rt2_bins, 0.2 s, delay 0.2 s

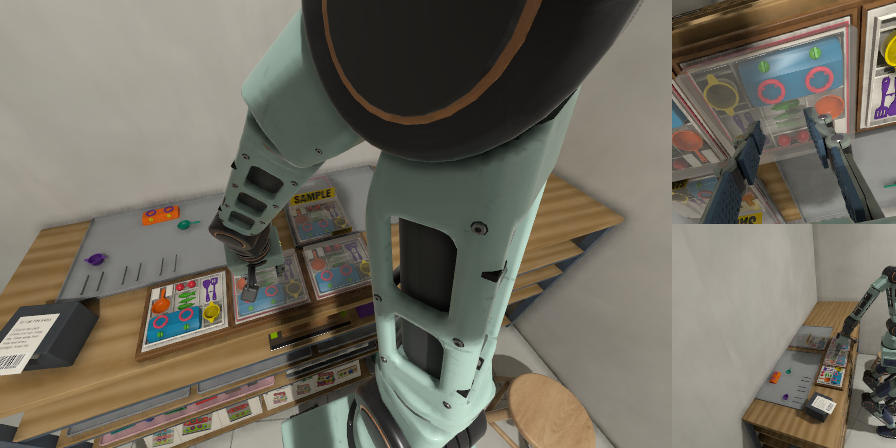R 399 145 73, 34 0 -94, 0 100 0, 49. Base. Camera -3 108 602, 67 -23 -70, -33 -94 0

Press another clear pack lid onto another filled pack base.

0 128 128 127 128 128 128 185 128 128 128
